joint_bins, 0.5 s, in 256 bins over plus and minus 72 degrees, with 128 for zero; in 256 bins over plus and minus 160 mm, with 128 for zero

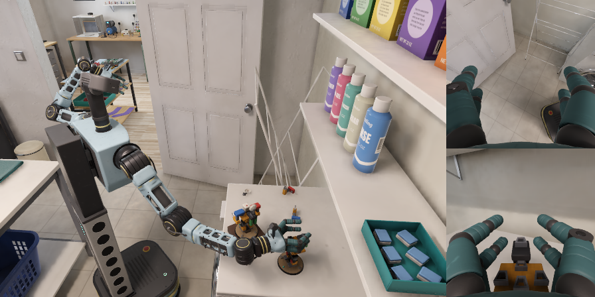R joints 12 36 71 64 85 -51 12, 405 -799 168, 92 -39 7, -39 -92 0, 45, tips 19 -31 131, 19 30 131, -19 27 131, -19 -28 131. L joints 103 116 -48 121 -60 90 -93, 319 415 401, 71 -22 -66, -31 -95 -2, 112, tips 19 66 131, 19 -66 131, -19 -66 131, -19 66 131. Torso joints 679. Base. Camera -236 -1133 958, 54 64 -54, 76 -65 -1

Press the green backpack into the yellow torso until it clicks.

125 132 124 130 120 129 141 103 128 128 128 128 128 128 128 128 128 128 128 128 128 128 128 128 128 128 128 255 128 128 128 128 128 128 128 128 128 128 128 128 128 128 128 128
